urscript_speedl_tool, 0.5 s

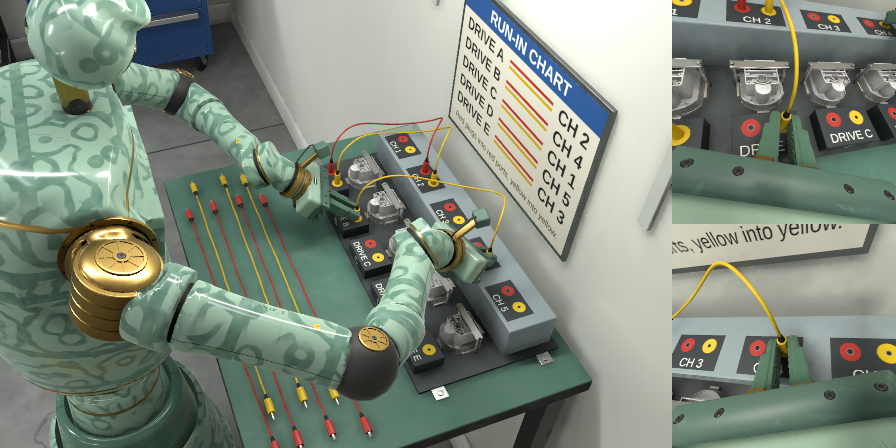R 270 956 865, 65 60 46, 57 0 -82, 11. L 35 1000 1023, 81 59 3, 4 -1 -100, 11. Base. Camera 1052, 0 71 70, 100 0 0

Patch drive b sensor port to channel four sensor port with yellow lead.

speedl(in_tool([0.000, 0.000, 0.000, 0.01, -0.01, 0.00]), a=5) # right
rq_move(195) # right
speedl(in_tool([0.000, 0.000, 0.000, 0.00, 0.00, 0.00]), a=5) # left
rq_move(195) # left
set_base([0.000, 0.000, 0.000])
